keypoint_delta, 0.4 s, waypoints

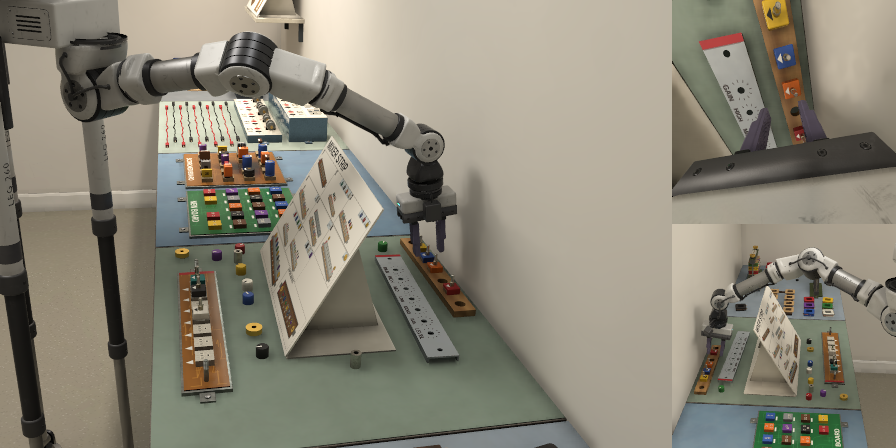R 216 595 1320, 14 99 3, 97 -15 21, 40. Base. Camera 670, 2 39 92, 100 -4 0

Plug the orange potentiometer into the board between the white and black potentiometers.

R513503511499499499499500499 B500500500
